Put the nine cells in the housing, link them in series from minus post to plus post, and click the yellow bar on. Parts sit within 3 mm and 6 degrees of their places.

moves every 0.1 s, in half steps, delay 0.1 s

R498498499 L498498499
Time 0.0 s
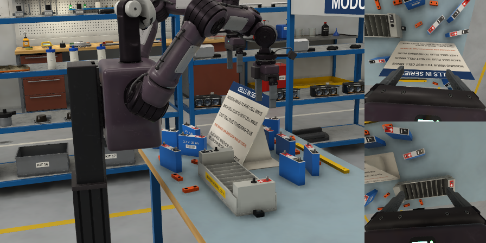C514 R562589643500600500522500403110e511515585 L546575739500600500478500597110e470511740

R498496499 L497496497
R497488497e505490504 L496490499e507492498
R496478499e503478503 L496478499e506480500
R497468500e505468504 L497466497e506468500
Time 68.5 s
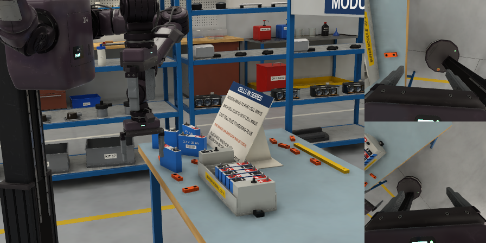C514 R473562526500600500477500403110e399485522 L463629636500600500410500455110e489523693

L522500593500434500500
L524500600500430500500
L524500600500428500500
L523500598500428500500e470494610
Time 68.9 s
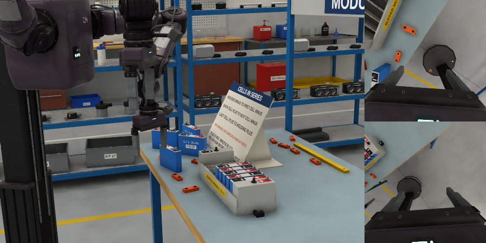C514 R473562527500600500477500403110e399485522 L468629655500600500441500419110e486524717

L523500598500430500500e459490605
L523498596500430500500
L523498598502428501500
L525500598502428501500
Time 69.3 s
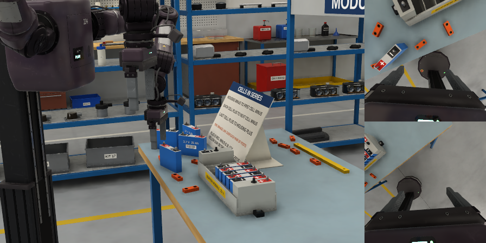C514 R473562527500600500477500403110e399485522 L474629676500600500493500400110e474523741

L523500596500430500500
L523500591500434500500
L520500584502440499500
L517502565502454499500
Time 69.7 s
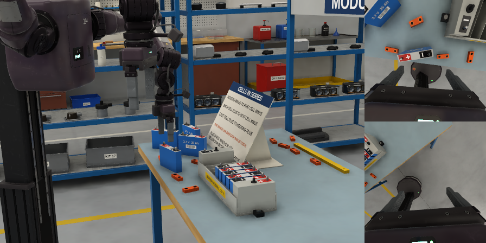C514 R473562527500600500477500403110e399485522 L479629696500600500543500410110e457524758

L511506542500468500500
L504506522500484500500
hold
hold
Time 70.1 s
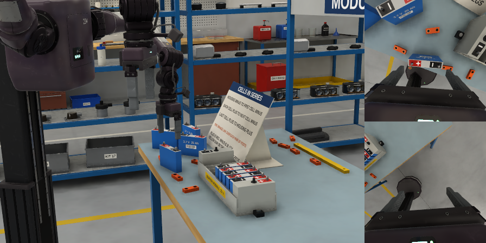C514 R473562527500600500477500403110e400485523 L481630702500600500556500417110e452525761

L498500499
hold
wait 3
L498498499
L499498498
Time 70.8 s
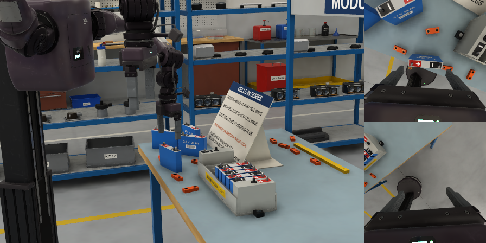C514 R473562527500600500477500403110e399485522 L481630702500600500555500417110e452525761

hold
hold
hold
L498522501
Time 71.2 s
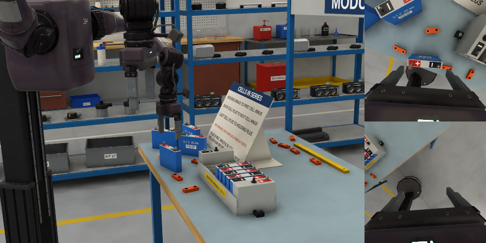C514 R473562527500600500477500403110e399485522 L481631702500600500555500417110e452525760

L498544499e518518486
L496548499e518522486
L496542501
L498526501
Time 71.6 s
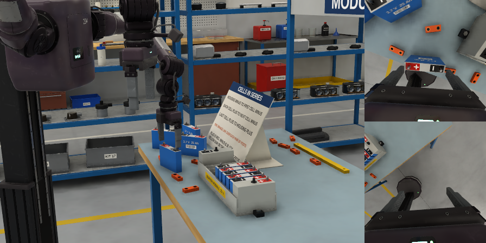C514 R473562527500600500477500403110e399485523 L480641702500600500555500417110e456528758

L498510499
L498502499
hold
hold
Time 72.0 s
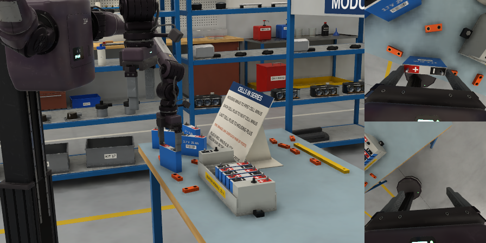C514 R473562527500600500477500403110e399485522 L480642702500600500555500417110e456529758

L499498502500500500460
L499498502500500500460
L498498499500500500460
hold
L498500499500500500460
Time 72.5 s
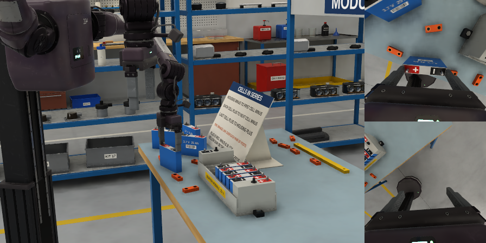C514 R473562527500600500477500403110e399485522 L481641702500600500555500417095e456529758

L498500499500500500490
L498500499500500500490
L498500501500500500490
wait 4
L498500499
hold
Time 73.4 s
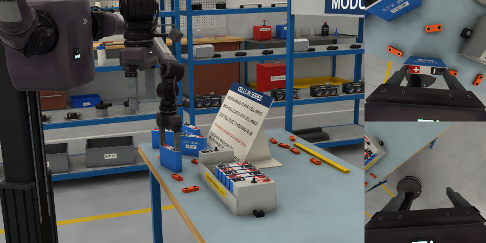C514 R473562527500600500477500403110e399485522 L481641702500600500555500417095e456529758

hold
L500466494
L500432484500494500500
L508412455501474498500
L512408425500456500500
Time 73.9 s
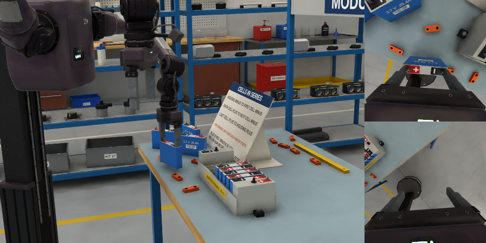C514 R474562527500600500477500403110e399485522 L481633699500600500559501420095e457526758

L524412407500448500500e572476443
L537424402501446498500e575470429
Re504500501 L557442406501446498500e574470419
L575460415500444500500e568468413
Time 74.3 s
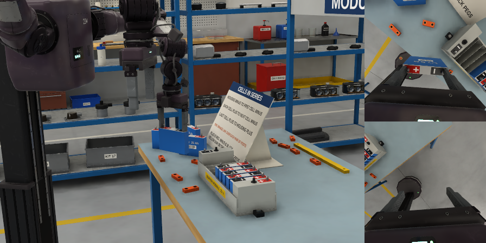C514 R473562527500600500477500403110e399485522 L488616679500600501586501449095e472521743

L591476425498444499500e558464410
L601486434499446498500e548472407
L606492440501446498500e542492406
L604496439501446498500e537508404
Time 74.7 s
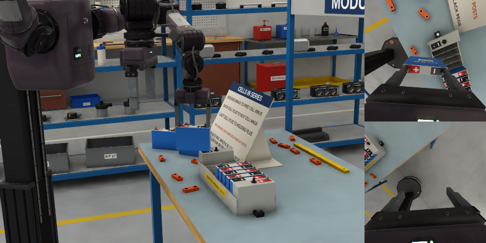C514 R473562527500600500477500403110e399486522 L509612663499600501599501489095e484516723

L594500443499450498500
L582508452499458498500
L557522468499472498500
L531534484501486498500
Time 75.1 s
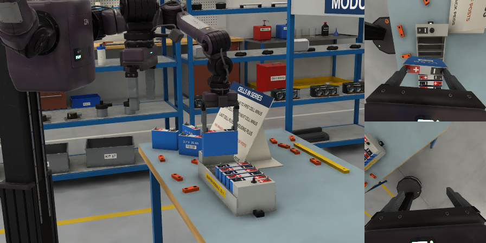C514 R474562527500600500477500403110e399486522 L529614650499600500597501525095e488520706

L516540496
L506540502
L499524504
L498506501
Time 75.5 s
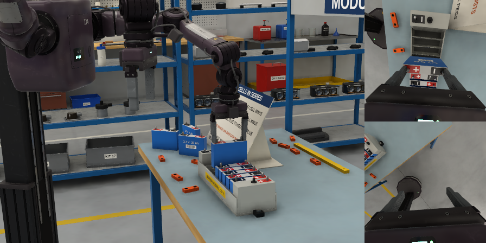C514 R473562527500600500477500403110e399486522 L533624649499600500596501528095e489525702

hold
L497496503
hold
hold
hold
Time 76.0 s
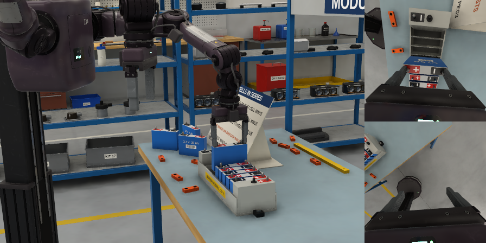C514 R473562527500600500477500403110e399486522 L533624649499600500596500528095e489525701

hold
L496494505
L495494505
L495494505
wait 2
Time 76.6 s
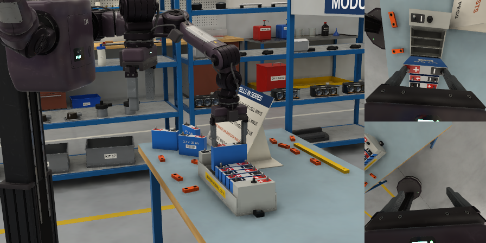C514 R473562527500600500477500403110e399486522 L533624649499600500596500528095e489525702

hold
L499498502
L500504500
L498510499
L498514501
